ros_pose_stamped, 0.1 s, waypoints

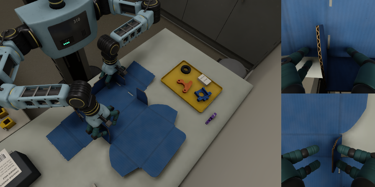R 594 -157 56, 34 13 -93, 13 -99 -10, 32, tips 19 -24 109, 19 24 109, -19 24 109, -19 -24 109. L 390 24 15, 2 0 -100, 13 -99 1, 83, tips 18 49 130, 19 -51 130, -19 -47 132, -19 47 132. Base. Camera 830 -255 739, -34 38 -86, 68 73 6
right_pose: {position: {x: 0.5938, y: -0.1573, z: 0.0557}, orientation: {x: -0.981, y: -0.056, z: -0.175, w: 0.059}}
right_gripper: {position: 0.0319}
right_thumb: {thumb_x: 0.0185, thumb_y: -0.0239, thumb_z: 0.1093}
right_index: {index_x: 0.0186, index_y: 0.0242, index_z: 0.1090}
right_middle: {middle_x: -0.0186, middle_y: 0.0238, middle_z: 0.1094}
right_ring: {ring_x: -0.0186, ring_y: -0.0241, ring_z: 0.1089}
left_pose: {position: {x: 0.3905, y: 0.0241, z: 0.0150}, orientation: {x: 0.998, y: 0.067, z: 0.008, w: 0.002}}
left_gripper: {position: 0.0832}
left_thumb: {thumb_x: 0.0183, thumb_y: 0.0487, thumb_z: 0.1303}
left_index: {index_x: 0.0186, index_y: -0.0507, index_z: 0.1298}
left_middle: {middle_x: -0.0186, middle_y: -0.0469, middle_z: 0.1316}
left_ring: {ring_x: -0.0186, ring_y: 0.0469, ring_z: 0.1316}
base: {forward: 0.0000, left: 0.0000, turn_left: 0.000}

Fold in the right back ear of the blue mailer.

right_pose: {position: {x: 0.5838, y: -0.1887, z: 0.0615}, orientation: {x: -0.993, y: -0.069, z: -0.091, w: 0.010}}
right_gripper: {position: 0.0318}
right_thumb: {thumb_x: 0.0185, thumb_y: -0.0242, thumb_z: 0.1101}
right_index: {index_x: 0.0186, index_y: 0.0240, index_z: 0.1097}
right_middle: {middle_x: -0.0186, middle_y: 0.0240, middle_z: 0.1098}
right_ring: {ring_x: -0.0186, ring_y: -0.0239, ring_z: 0.1096}
left_pose: {position: {x: 0.3905, y: 0.0252, z: 0.0063}, orientation: {x: 0.997, y: 0.072, z: 0.001, w: 0.007}}
left_gripper: {position: 0.0675}
left_thumb: {thumb_x: 0.0190, thumb_y: 0.0476, thumb_z: 0.1308}
left_index: {index_x: 0.0186, index_y: -0.0467, index_z: 0.1312}
left_middle: {middle_x: -0.0186, middle_y: -0.0469, middle_z: 0.1315}
left_ring: {ring_x: -0.0186, ring_y: 0.0468, ring_z: 0.1316}
base: {forward: -0.0002, left: 0.0001, turn_left: 0.000}
